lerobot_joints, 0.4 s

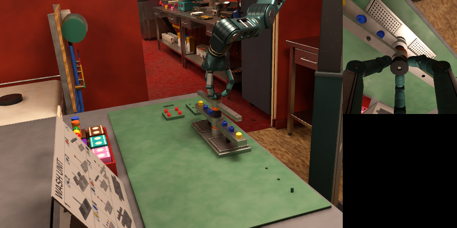R joints -87 57 38 -38 -110 -73, 175 535 1068, 0 0 -100, -87 49 0, 32, tips 0 -25 152, 20 12 151, -21 12 152. Torso joints 830. Base. Camera -399 1629 1487, 54 -76 -37, -83 -55 -9
{"j1.pos": -86.6, "j2.pos": 57.1, "j3.pos": 38.4, "j4.pos": -38.1, "j5.pos": -110.4, "j6.pos": -73.2, "grip.pos": 22, "thumb_x.pos": 0.0, "thumb_y.pos": -25.5, "thumb_z.pos": 152.4, "index_x.pos": 20.5, "index_y.pos": 11.8, "index_z.pos": 151.5, "middle_x.pos": -20.7, "middle_y.pos": 12.0, "middle_z.pos": 151.9, "t1.pos": 830.0, "forward.pos": 0.0, "left.pos": 0.0, "turn_left.pos": 0.0}

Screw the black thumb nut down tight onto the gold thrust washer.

{"j1.pos": -86.8, "j2.pos": 42.2, "j3.pos": 69.4, "j4.pos": -36.1, "j5.pos": -92.8, "j6.pos": -120.9, "grip.pos": 30, "thumb_x.pos": 0.0, "thumb_y.pos": -31.5, "thumb_z.pos": 151.4, "index_x.pos": 26.3, "index_y.pos": 15.9, "index_z.pos": 152.4, "middle_x.pos": -26.7, "middle_y.pos": 14.9, "middle_z.pos": 151.9, "t1.pos": 830.0, "forward.pos": 0.3, "left.pos": 0.0, "turn_left.pos": 0.0}
